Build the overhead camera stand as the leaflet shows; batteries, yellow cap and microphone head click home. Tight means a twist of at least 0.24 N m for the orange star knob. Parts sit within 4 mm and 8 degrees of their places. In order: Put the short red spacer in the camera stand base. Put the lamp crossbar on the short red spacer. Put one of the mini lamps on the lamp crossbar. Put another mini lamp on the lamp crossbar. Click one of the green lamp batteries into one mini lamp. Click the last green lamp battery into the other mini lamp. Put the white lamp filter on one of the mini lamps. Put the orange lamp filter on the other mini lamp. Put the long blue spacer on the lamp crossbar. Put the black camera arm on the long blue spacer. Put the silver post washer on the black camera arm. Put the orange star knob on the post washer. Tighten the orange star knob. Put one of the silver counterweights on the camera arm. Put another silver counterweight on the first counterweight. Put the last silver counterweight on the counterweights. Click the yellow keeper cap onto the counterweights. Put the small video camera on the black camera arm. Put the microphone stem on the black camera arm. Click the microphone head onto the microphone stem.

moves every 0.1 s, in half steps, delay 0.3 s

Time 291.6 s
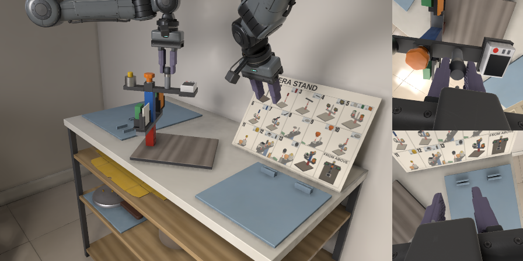C523 R554563455538585537569500428043e536471356 L480559503500600501598500480025e391514497

hold
hold
L500498500
L500486500
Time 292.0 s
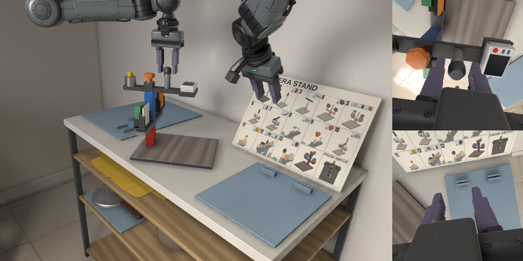C523 R554563455538585537569500428043e536471356 L480559503500600501598500480038e391514497

L498472500
L495456507502502500500
L488446515504506498500
L467452542511514493500e460494505
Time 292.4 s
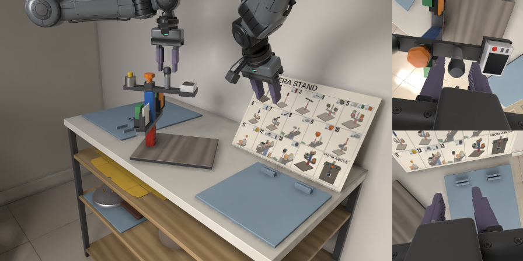C523 R554563455538585537569500428043e536471356 L480557503500600501598500480038e391514497

L443464569517522488500e427486514
L434468578519526486500
L440470573519524486500
L451476562515520488500
